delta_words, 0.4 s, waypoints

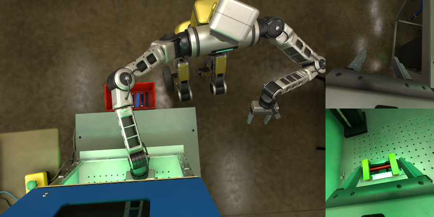R -67 1031 -209, 5 71 -70, -100 0 -7, 103. L 483 1169 102, -1 83 -56, -100 0 1, 72. Base. Camera 1284, 1 99 14, 100 -1 0

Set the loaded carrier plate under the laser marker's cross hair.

R right 3 down 19 near 61 tipnear 1 ccw 1 close 10 L right 0 cw 1 B500500500
